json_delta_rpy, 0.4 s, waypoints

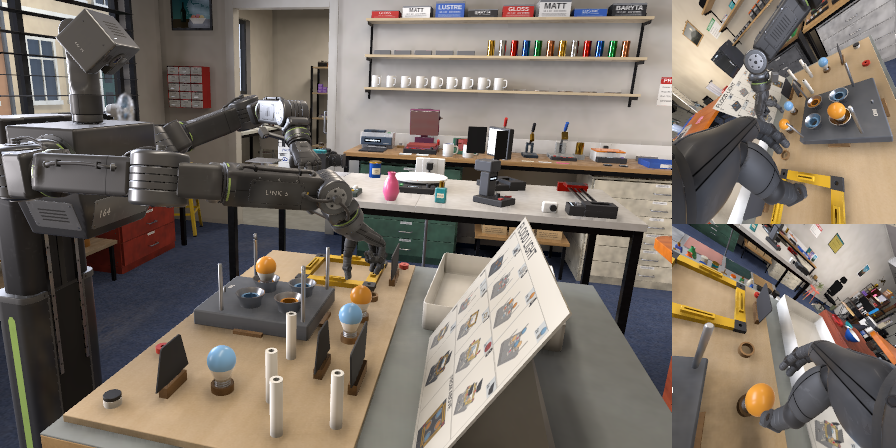R 681 -4 119, -1 0 -100, 64 77 -1, 55, tips 13 5 105, 20 73 105, 5 73 105, -8 34 56, -18 33 51. L 488 181 239, 0 0 -100, -63 78 0, 49, tips 13 -9 104, 20 -70 105, 5 -70 106, -8 -34 55, -18 -32 50. Base. Camera 860 -964 476, -23 94 -26, 97 25 3

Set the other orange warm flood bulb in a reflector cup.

{"right": {"position": {"x": 0.6, "y": -0.7, "z": -6.7}, "rotation": {"roll": 0.1, "pitch": -0.3, "yaw": 0.0}, "thumb": {"thumb_x": 0.1, "thumb_y": -0.3, "thumb_z": 0.0}, "index": {"index_x": -0.2, "index_y": 0.5, "index_z": 0.0}, "middle": {"middle_x": 0.0, "middle_y": -0.1, "middle_z": -0.3}, "little": {"little_x": 0.1, "little_y": 0.0, "little_z": 0.1}}, "left": {"position": {"x": 2.9, "y": 16.8, "z": 10.1}, "rotation": {"roll": 0.0, "pitch": 0.1, "yaw": 8.0}, "thumb": {"thumb_x": 0.5, "thumb_y": 0.2, "thumb_z": 0.0}, "index": {"index_x": 0.0, "index_y": -0.2, "index_z": 0.0}, "middle": {"middle_x": 0.0, "middle_y": -0.1, "middle_z": 0.0}, "ring": {"ring_x": 0.0, "ring_y": 0.0, "ring_z": 0.2}, "little": {"little_x": 0.4, "little_y": -0.2, "little_z": -0.4}}}
